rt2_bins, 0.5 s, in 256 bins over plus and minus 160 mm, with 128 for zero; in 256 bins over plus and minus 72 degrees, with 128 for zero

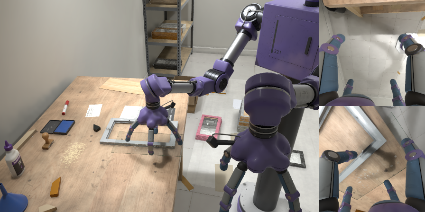R 714 -225 66, 3 -1 -100, 70 71 1, 124, tips 0 -70 179, 117 0 177, 0 74 179, -116 0 177. L 791 319 290, -2 6 -100, -8 -100 -6, 195, tips 0 110 179, 110 0 179, 0 -110 179, -110 0 179. Camera 1265 559 855, -51 -67 -54, -78 62 -4

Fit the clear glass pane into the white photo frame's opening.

0 92 63 126 128 128 127 113 128 128 128 128 128 128 128 128 128 128 128 128 128 128 128 128 128 128 0 128 128 128 128 128 128 128 128 128 128 128 128
